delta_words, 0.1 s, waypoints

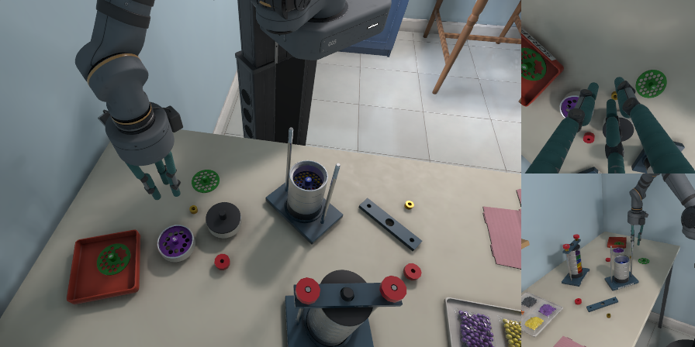R -216 574 382, -1 100 -1, -20 1 98, 32. Base. Camera 657, -2 81 59, 100 2 0

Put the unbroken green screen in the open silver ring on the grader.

R right 56 down 6 away 65 tipnear 2 tipleft 2 close 1 B500500500
